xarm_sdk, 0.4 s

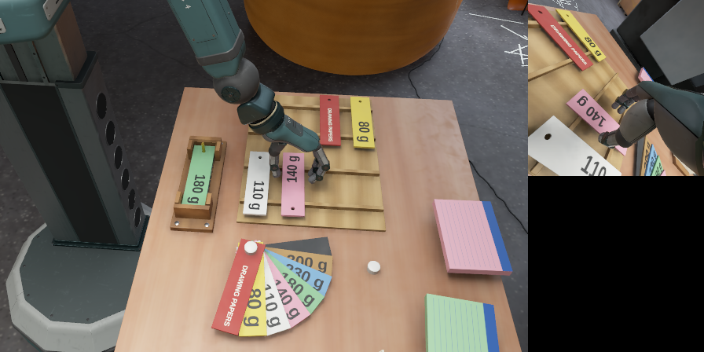R 134 598 869, 12 -3 -99, -3 100 -3, 52, tips 15 13 125, 22 80 125, 4 81 125. Base. Camera 754 577 1583, -65 -4 -76, -7 100 1
arm.set_servo_cartesian([134.0, 597.8, 869.0, -178.1, 6.9, -178.1])
arm.set_gripper_position(465)
arm.move_thumb(15.4, 13.1, 124.5)
arm.move_index(21.6, 80.4, 125.3)
arm.move_middle(4.4, 80.7, 125.1)
base.move(0.0, 0.0, 0.0)

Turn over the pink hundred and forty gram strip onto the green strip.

arm.set_servo_cartesian([134.0, 596.7, 846.0, -178.3, 7.0, -178.2])
arm.move_thumb(15.4, 12.5, 124.5)
arm.move_index(21.6, 80.9, 125.3)
arm.move_middle(4.4, 81.5, 125.1)
base.move(-0.1, 0.0, 0.0)
